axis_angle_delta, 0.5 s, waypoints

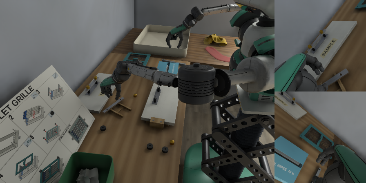R 411 -342 155, 0 -1 -100, 100 0 0, 34, tips 14 23 124, 24 71 126, 7 72 126, -10 40 66, -21 39 60. L 640 139 67, -1 0 -100, -92 39 0, 30, tips 15 -24 124, 23 -69 125, 6 -69 125, -10 -40 66, -21 -39 60. Camera 334 862 638, 21 -79 -57, -97 -25 0

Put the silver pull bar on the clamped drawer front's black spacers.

right position: 0.0 0.0 0.0; gripper: 3.4; thumb: 0.0 0.0 0.0; index: 0.0 0.0 0.0; middle: 0.0 0.0 0.0; ring: 0.0 0.0 0.0; little: 0.0 0.0 0.0
left position: -0.2 0.3 -4.1; rotation: 0.03 -0.09 1.00 0.7; gripper: 2.0; thumb: 0.0 -0.7 -0.1; index: 0.0 0.4 -0.1; middle: 0.0 0.5 -0.1; ring: 0.0 0.0 -0.1; little: 0.0 0.0 -0.1
